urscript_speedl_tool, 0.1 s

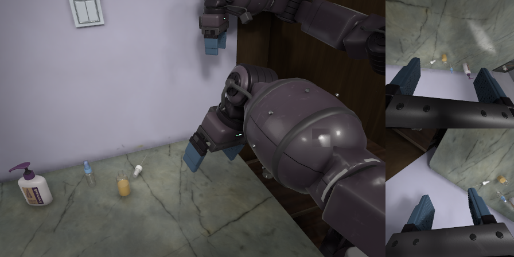R 59 253 903, 0 100 1, -41 1 -91, 60. L 20 352 477, -40 90 15, -76 -23 -61, 94. Camera 664, -3 51 86, 100 5 0

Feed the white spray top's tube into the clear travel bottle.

speedl(in_tool([-0.082, 0.112, 0.054, -0.01, -0.05, 0.68]), a=5) # right
rq_move(92) # right
speedl(in_tool([-0.095, 0.009, 0.079, -0.31, -0.35, 1.28]), a=5) # left
rq_move(0) # left
